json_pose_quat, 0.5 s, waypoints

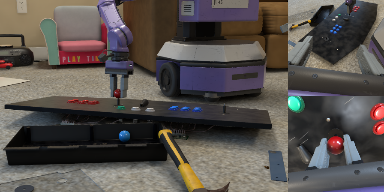R 244 -580 94, 9 -9 -99, -80 -60 -2, 33. L 429 64 340, -7 -94 -32, -93 18 -33, 94. Camera 1527 -1069 389, -89 41 -22, 42 91 -1
{"right": {"position": [0.244, -0.580, 0.094], "rotation": [0.017, 0.891, -0.449, 0.061], "gripper": 0.033}, "left": {"position": [0.429, 0.064, 0.340], "rotation": [0.350, 0.439, -0.685, 0.465], "gripper": 0.094}}

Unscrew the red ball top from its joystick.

{"right": {"position": [0.244, -0.579, 0.095], "rotation": [0.039, 0.995, -0.082, 0.049], "gripper": 0.000}, "left": {"rotation": [0.350, 0.438, -0.685, 0.465]}}
